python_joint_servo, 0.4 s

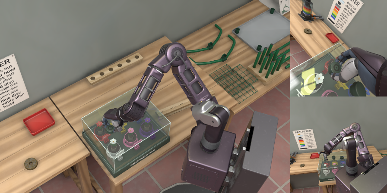R joints 138 23 -122 122 -96 67 -63, 454 -29 174, 4 12 -99, 95 -32 0, 28, tips 13 18 104, 20 58 105, 5 58 105, -9 36 47, -19 35 42. Torso joints 515. Base. Camera 83 731 1511, 17 -58 -80, -94 -33 3
arm.servo_j([2.407, 0.397, -2.129, 2.136, -1.670, 1.168, -1.094])
arm.gripper.move(0.028)
arm.move_thumb(0.013, 0.018, 0.104)
arm.move_index(0.020, 0.058, 0.105)
arm.move_middle(0.005, 0.058, 0.105)
arm.move_ring(-0.009, 0.036, 0.047)
arm.move_little(-0.019, 0.035, 0.042)
torso.move(0.515)
base.move(0.000, 0.000, 0.000)

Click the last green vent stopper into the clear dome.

arm.servo_j([2.414, 0.400, -2.120, 2.128, -1.654, 1.174, -1.112])
arm.gripper.move(0.012)
arm.move_thumb(0.014, 0.039, 0.098)
arm.move_index(0.018, 0.045, 0.102)
arm.move_middle(0.005, 0.048, 0.102)
arm.move_little(-0.018, 0.035, 0.042)
